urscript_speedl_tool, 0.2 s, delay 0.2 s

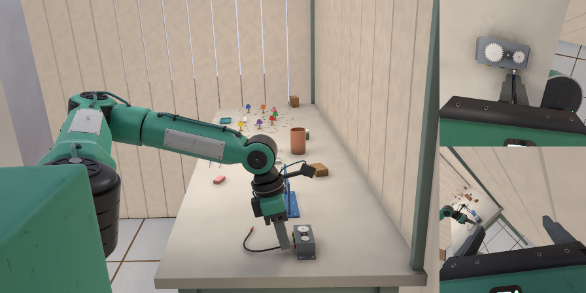R 227 228 116, 48 36 80, 75 31 -59, 110. L 103 487 743, 21 97 -10, -8 -9 -99, 5. Camera 1315, -3 32 95, 100 8 0

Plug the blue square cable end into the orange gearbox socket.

speedl(in_tool([0.000, 0.000, 0.000, 0.00, 0.00, 0.00]), a=5) # right
rq_move(0) # right
speedl(in_tool([0.000, 0.000, 0.000, 0.00, 0.00, 0.00]), a=5) # left
rq_move(255) # left
